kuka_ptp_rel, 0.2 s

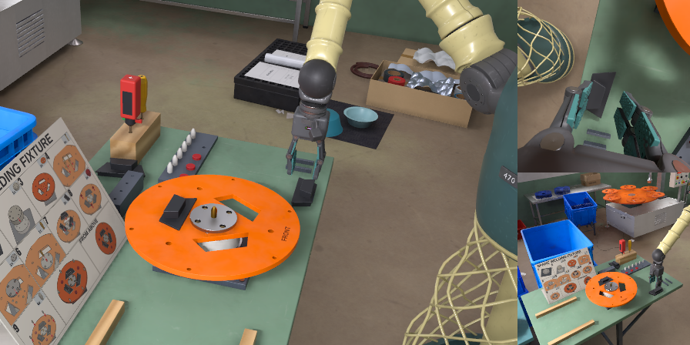R joints 161 45 0 137 -73 -44 -2, 488 -358 95, 1 1 -100, 76 -65 1, 50. Torso joints 578. Base. Camera 1308 812 911, -44 -74 -51, -88 46 9

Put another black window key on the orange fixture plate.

PTP_REL {A1 -0.32, A2 -0.13, A3 -1.77, A4 1.35, A5 -2.57, A6 1.83, A7 1.64}
